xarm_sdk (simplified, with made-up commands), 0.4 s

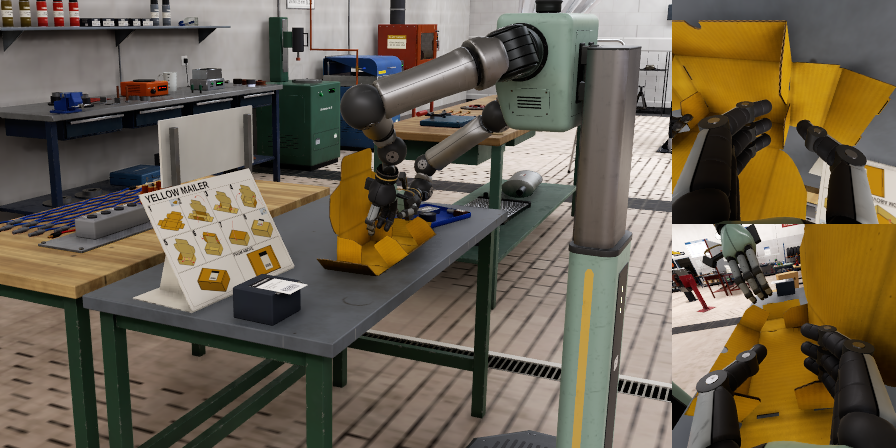R 516 -115 99, -3 99 -14, 100 2 -7, 39, tips 0 -29 145, 23 28 147, 0 28 147, -23 31 147. L 457 112 119, 28 -20 -94, 1 98 -20, 28, tips 0 24 145, 23 -23 146, 0 -22 147, -23 -22 146. Base. Camera -502 2035 661, 48 -85 -24, -87 -49 0
right.set_servo_cartesian([516.5, -114.7, 98.9, -153.6, -80.8, 65.0])
right.set_gripper_position(264)
right.move_thumb(0.0, -29.3, 144.8)
right.move_index(23.0, 27.6, 146.8)
right.move_middle(0.0, 27.6, 146.7)
right.move_ring(-23.0, 31.1, 146.9)
left.set_servo_cartesian([456.7, 111.8, 119.0, -167.9, 16.1, -177.1])
left.set_gripper_position(192)
left.move_thumb(0.0, 24.2, 145.1)
left.move_index(23.0, -22.6, 146.3)
left.move_middle(0.0, -22.0, 146.6)
left.move_ring(-23.0, -22.5, 146.4)
base.move(0.0, 0.0, 0.0)

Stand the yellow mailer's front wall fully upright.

right.set_servo_cartesian([512.8, -116.2, 90.2, -141.9, -79.6, 53.3])
right.set_gripper_position(269)
right.move_thumb(0.0, -30.2, 145.1)
right.move_index(23.0, 28.0, 146.8)
right.move_middle(0.0, 28.1, 146.7)
right.move_ring(-23.0, 32.1, 146.9)
left.set_servo_cartesian([401.3, 106.0, 119.3, -168.3, 20.3, -177.2])
left.set_gripper_position(196)
left.move_thumb(0.0, 24.8, 144.6)
left.move_index(23.0, -23.0, 146.3)
left.move_middle(0.0, -22.0, 146.4)
left.move_ring(-23.0, -23.1, 146.1)
base.move(-0.1, 0.1, 0.0)
